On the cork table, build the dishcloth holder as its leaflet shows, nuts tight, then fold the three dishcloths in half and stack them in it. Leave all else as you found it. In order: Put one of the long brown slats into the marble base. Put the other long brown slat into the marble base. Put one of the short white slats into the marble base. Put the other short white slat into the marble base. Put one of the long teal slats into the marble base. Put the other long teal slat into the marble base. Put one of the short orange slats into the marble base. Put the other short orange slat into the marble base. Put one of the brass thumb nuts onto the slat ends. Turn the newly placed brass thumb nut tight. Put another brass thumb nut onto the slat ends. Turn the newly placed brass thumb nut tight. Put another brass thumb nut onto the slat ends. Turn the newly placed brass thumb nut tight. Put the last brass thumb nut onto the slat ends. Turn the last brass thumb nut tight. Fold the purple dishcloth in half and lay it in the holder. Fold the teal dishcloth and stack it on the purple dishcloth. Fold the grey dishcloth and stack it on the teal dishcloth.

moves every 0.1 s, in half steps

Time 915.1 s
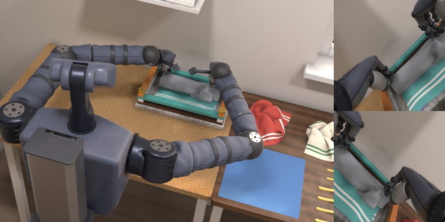C543 R572813627507597522506477597000t515533622i521545624m505544624r487547622l472549610e588784516 L526813640507597522450522417000t514460622i521454624m502454625r487453622l472451610e431768593

R507494523510500497500 L507494523510500497500
R507496523511500496500 L506496525510500497500
R507498523511500496500 L507496523511500496500
R508500522511500496500 L507498523511500496500
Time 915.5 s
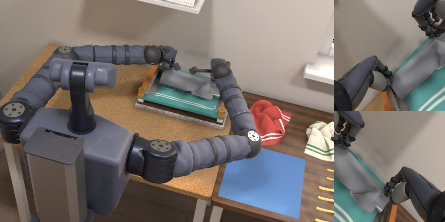C543 R573812633509595530506470595000t515533622i521545624m505544624r487547622l472549610e587785518 L528811645509595529450530419000t514460622i521454624m502454625r487453622l472451610e432769593

R508498522511500496500 L507500523511500496500
R507498523512500497500 L507500523512500497500
R507500523512500497500 L507500523512500497500
R507500523511500496500 L507498523512500494500
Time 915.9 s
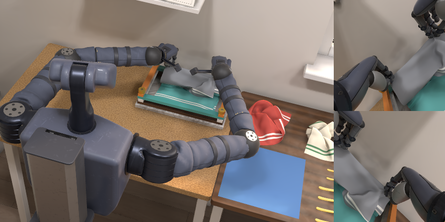C543 R575811638511592538505461592000t515533622i521545624m505544624r487547622l472549610e586787519 L530811651511592537451538422000t514460622i521454624m502454625r487453622l472451610e434770592

R507498523511500496500 L507498523512500494500
R505498522514502496500 L507498523514500496500
R507498523515502497500 L507498523514500496500e508504496
R508496522514500496500 L505496522514500496500e510500497
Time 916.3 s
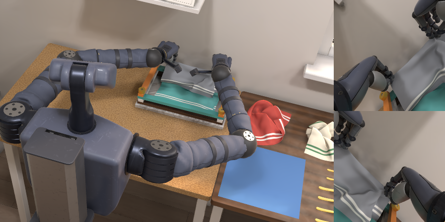C543 R577811644514588546504453588000t515533622i521545624m505544624r487547622l472549610e584789521 L531811657514588546452547426000t514460622i521454624m502454625r487453622l472451610e436772591

R507492521514500496500 L507494521514500496500
R503490518515500494500 L505492519514500496500
R503488515515500494500 L503490515514500496500
R506484512514500496500 L503484512515500497500
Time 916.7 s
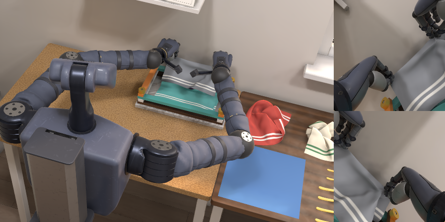C543 R578809648517582555502444583000t515533622i521545624m505543624r487547622l472549610e583791523 L533809661517582555454556431000t514460622i521454624m502454625r487453622l472451610e437773591

R504482511514500496500 L505480509515500497500
R502480507514500496500 L504478508514500496500
R501476506512500497500 L502476507512500494500
R501474506510500497500 L499474504508500496500
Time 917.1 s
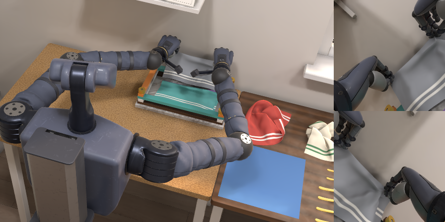C543 R579804650519575563500436577000t515533622i521545624m505543624r487547622l472549610e582793523 L534804663519575563456564437000t514460622i521454624m502454625r487453622l472451610e437773591

R500474503 L500474503506500499500
R500472500503500500500 L500474500
R500474500 L500474500501500498500
R500474500501500498500 L498474499501500498500
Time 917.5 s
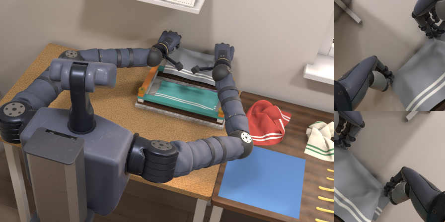C543 R579798651519573565500434575000t515533622i521545624m505543624r487547622l472549610e582792523 L534798664520574565456566439000t514460622i521454624m502454625r487453622l472451610e437771591

R498474499501500498500 L498474499503500500500e498482503
R498474496503500500500 L498474499e497482500
R499474494 L498476496e494484501
R499478492 L497480490
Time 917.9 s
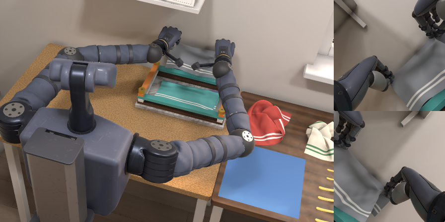C543 R579793650520572566500433574000t515533622i521545624m505543624r487547622l472549610e583790523 L533793663520573566456567440000t514460622i521454624m502454625r487453622l472451610e436768591

R496482489497500500500 L496480489
R494486485496500502500 L494486485497500500500
R494488482493500502500 L494488482493500502500
R495494481493500502500 L493492479492500504500
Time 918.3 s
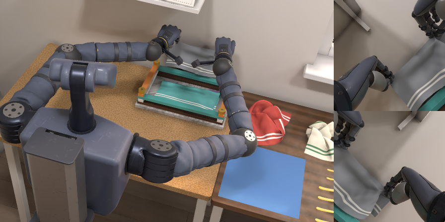C543 R578790647519575564500435576000t515533622i521545624m505543624r487547622l472549610e585787521 L532790660520574564456565438000t514460622i521454624m502454625r487453622l472451610e434765592

R493500479493500502500 L493498479493500502500
R493506479490500503500 L493504479492500501500
R493508479490500503500 L495508481490500503500
R494508482493500502500 L495510483493500502500
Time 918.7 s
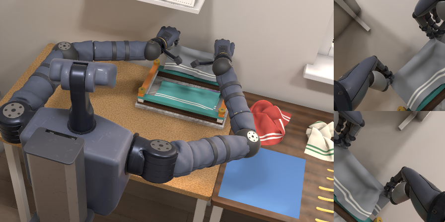C543 R576791642518579559501440580000t515533622i521545624m505543624r487547622l472549610e587785518 L531790656518579559455560434000t514460622i521454624m502454625r487453622l472451610e432764593

R494508485494500501500 L494510485493500502500
R496508489496500502500 L496508489
R498506493496500502500 L498506493497500500500
L498504496
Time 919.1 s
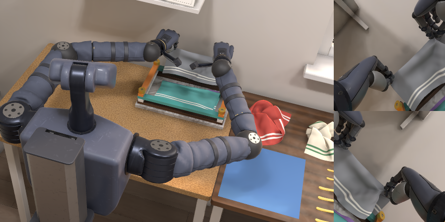C543 R575793640517581556502443582000t515533622i521545624m505543624r487547622l472549610e587785517 L530792653518581556454557432000t514460622i521454624m502454625r487453622l472451610e431764593

hold
hold
hold
hold
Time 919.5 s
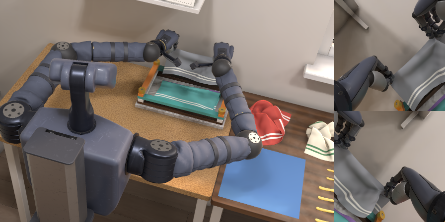C543 R576793640517581556502443582000t515533622i521545624m505543624r487547622l472549610e587785517 L530792653518581556454557432000t514460622i521454624m502454625r487453622l472451610e431764593

hold
hold
hold
hold
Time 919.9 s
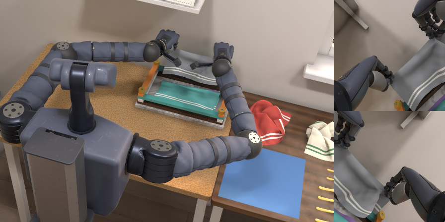C543 R576793640517581556502443582000t515533622i521545624m505543624r487547622l472549610e587785517 L530792653518581556454557432000t514460622i521454624m502454625r487453622l472451610e431764593

R498502499 L500502500
R498506499 L500504500499500502500
R500508497 L498508499e503496500
R500510497 L498512499499500502500e503496500
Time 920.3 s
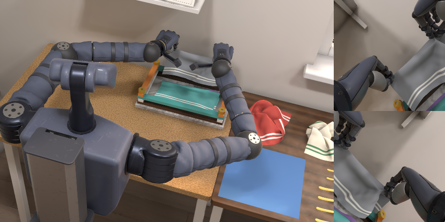C543 R575794639517581556502443582000t515533622i521545624m505543624r487547622l472549610e587786517 L530793653517581556454557432000t514460622i521454624m502454625r487453622l472451610e431764593

R500514497497500500500 L498514499
R498516499 L500516497497500500500
R497514498497498500500 L498516496
R497514495 L497512495496500502500
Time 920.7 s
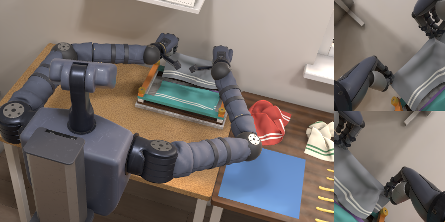C543 R575797639516582554502444583000t515533622i521545624m505543624r487547622l472549610e587787516 L530797652517582555454555431000t514460622i521454624m502454625r487453622l472451610e431765593

R499510492497500500500 L498510493
R497510490496500502500 L497508490496500502500
R495508491495500503500 L496508489494500501500
R496506489493500502500 L496506489493500502500
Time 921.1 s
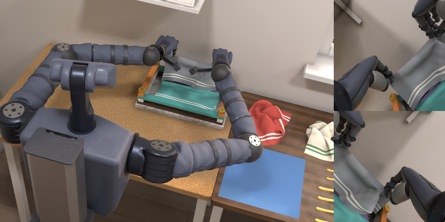C543 R575799637515584552503447585000t515533622i521545624m505543624r487547622l472549610e588787515 L529799650516584552453552429000t514460622i521454624m502454625r487453622l472451610e430766593

R497504488493500502500 L497506488493500502500
R496504486493500502500 L496504486493500502500
R494504485493500502500 L494504485495500503500
R494504485493500502500 L494504485495500503500
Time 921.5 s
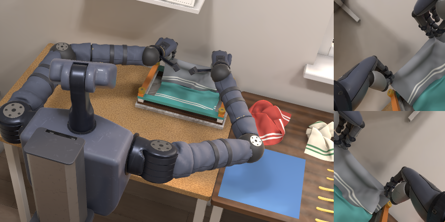C543 R574800634514587548503451587000t515533622i521545624m505543624r487547622l472549610e589786514 L528800647514587548452548427000t514460622i521454624m502454625r487453622l472451610e429766593

R496506486493500502500 L496504486493500502500
R496506486493500502500 L496506486492500501500
R496506486493500502500 L496508486493500502500
R496508489490500503500 L494508488492500504500
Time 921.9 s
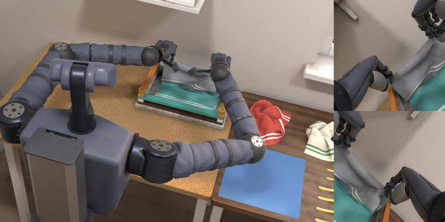C543 R573802631513589543504456590000t515533622i521545624m505544624r487547622l472549610e589785512 L528802644513589543451543424000t514460622i521454624m502454625r487453622l472451610e429766594

R496510489490500503500 L496508489490500503500
R496510489490500503500 L497510490490500503500
R497510490490500503500 L497512490490500503500
R497510490490500503500 L497512490490500503500
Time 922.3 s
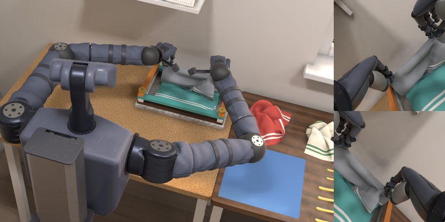C543 R572804628511592537505463593000t515533622i521545624m505544624r487547622l472549610e590784513 L527804641511593536450537421000t514460622i521454624m502454625r487453622l472451610e428766594

R497512490490500503500 L496512492492500504500
R496514492492500504500 L496514492492500504500e503498500
R498514493492500504500 L497514490490500503500e503498500
R498514493490500503500 L496514492490500503500e503498500
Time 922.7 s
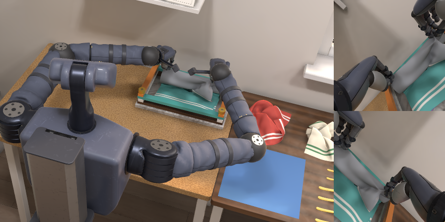C543 R571808626509595530506469595000t515533622i521545624m505544624r487547622l472549610e590784513 L526807639509595530450530419000t514460622i521454624m502454625r487453622l472451610e429766594

R496514492492500501500 L498516493490500503500e503506500
R498514493492500501500 L498514493492500504500e506506499
R498514493492500504500 L498514493492500504500e501502498
R496516492492500504500 L498514493492500501500
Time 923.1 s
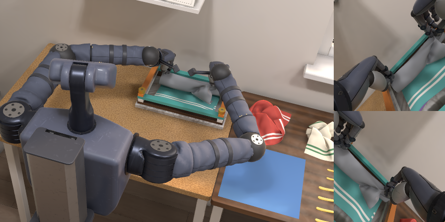C543 R571811624507597524506476597000t515533622i521545624m505544624r487547622l472549610e589784513 L525811637506597523449523417000t514460622i521454624m502454625r487453622l472451610e429767593

R498514493493500502500 L498514493493500502500
R498514493493500502500 L496516492493500502500
R498516493493500502500 L496516492493500502500
R498516493493500502500 L498514493493500502500
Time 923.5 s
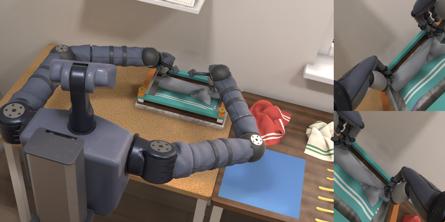C543 R570814623505598519507481598000t515533622i521545624m505544624r487547622l472549610e589785514 L525814635505598518449518416000t514459621i521454624m502454625r487453622l472451610e429768593

R496516492493500502500 L498514493493500502500
R496514492494500501500 L496514492494500501500
R496514492494500501500 L496514492494500501500
R496514492493500502500 L496514492493500502500
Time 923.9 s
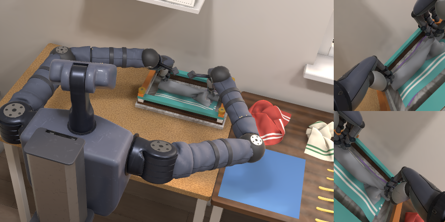C543 R569818621504599514507486599000t515533622i521545624m505544624r487547622l472549610e589785513 L524818634504599513449514415000t514459621i521454624m502454625r487453622l472451610e429770594

R499514492493500502500 L499514492493500502500
R499514492493500502500 L499514492493500502500
R496514492493500502500 L497514490493500502500
R496512492493500502500 L496514492493500502500
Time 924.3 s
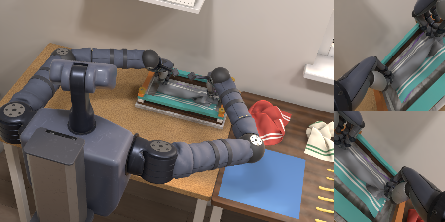C543 R569821619502600509507491599000t515533622i521545624m505544624r487547622l472549610e589786514 L524821632502600508449508415000t514459621i521454624m502454625r487453622l472451610e430771593

R498512493493500502500 L496512492493500502500
R498510493493500502500 L498512493495500503500
R498508496 L499510494496500502500
R500504497497500500500
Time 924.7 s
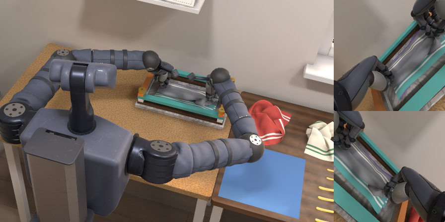C543 R568823617501600504507495600000t515533622i521545624m505544624r487547622l472549610e589786514 L523824630501600504449504414000t514459621i521454624m502454625r487453622l472451610e430773593

L498502499
R498500499
hold
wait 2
R500502497 L498500499
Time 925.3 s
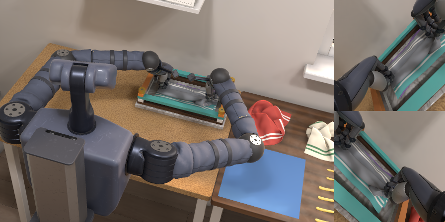C543 R568824617501600504507496600000t515533622i521545624m505544624r487547622l472549610e589786514 L523824630501600504449504414000t514459621i521454624m502454625r487453622l472451610e430773593

L498502496
R499502494 L498502493499500502500
R498504493 L498504493
R498504493 L498502493
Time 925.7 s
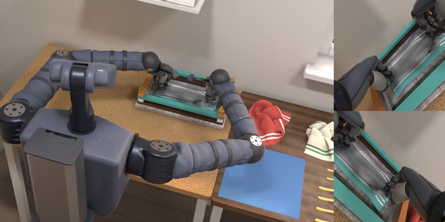C543 R568824616501600504507496600000t515533622i521545624m505544624r487547622l472549610e589786513 L523824629500600503449503414000t514459621i521454624m502454625r487453622l472451610e430773593

R498504493 L498504493
R498504493 L497504495
L498502496
R500502497 L500500497
